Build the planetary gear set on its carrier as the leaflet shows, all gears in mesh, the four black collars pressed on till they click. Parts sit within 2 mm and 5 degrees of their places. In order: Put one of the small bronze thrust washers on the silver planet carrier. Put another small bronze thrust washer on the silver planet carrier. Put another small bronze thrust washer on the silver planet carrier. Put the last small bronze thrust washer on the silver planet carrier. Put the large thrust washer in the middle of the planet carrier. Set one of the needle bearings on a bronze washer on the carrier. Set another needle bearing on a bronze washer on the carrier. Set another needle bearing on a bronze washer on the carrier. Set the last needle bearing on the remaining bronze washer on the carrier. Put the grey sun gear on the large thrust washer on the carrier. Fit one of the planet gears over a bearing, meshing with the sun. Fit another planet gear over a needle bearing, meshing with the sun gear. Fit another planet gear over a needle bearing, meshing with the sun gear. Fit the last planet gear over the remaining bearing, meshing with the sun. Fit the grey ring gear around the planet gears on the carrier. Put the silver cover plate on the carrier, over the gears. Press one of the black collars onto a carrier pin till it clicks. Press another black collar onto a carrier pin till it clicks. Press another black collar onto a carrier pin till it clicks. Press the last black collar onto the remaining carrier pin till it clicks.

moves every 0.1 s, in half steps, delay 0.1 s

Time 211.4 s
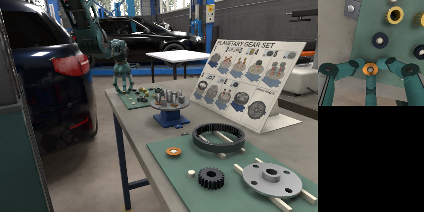C519 R447574538500600500509500400023t500479653i517510653m483510653e437507457

Rt500504498i494497497m506497497
Rt500509496i489494494m511494494
Rt500512495i486492492m514492492
hold
R500490500i488493493
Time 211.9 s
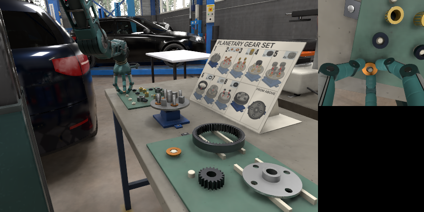C519 R447574538500600500509500400020t500480652i515509652m485509652e437507457

R501472498
R509450486500504500500
R523428468500510500500
R537422448500516500500
R547430432500522500500
